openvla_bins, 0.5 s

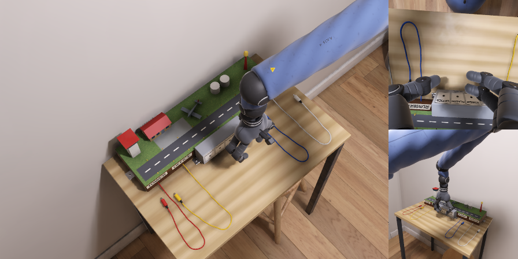R 182 55 1446, 8 48 87, -78 58 -25, 51, tips 0 -38 163, 15 36 164, -15 36 164. Base. Camera 1384, -8 -48 -87

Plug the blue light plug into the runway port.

177 71 180 128 130 130 48 128 134 129 128 120 128 128 120 128 128 128 128
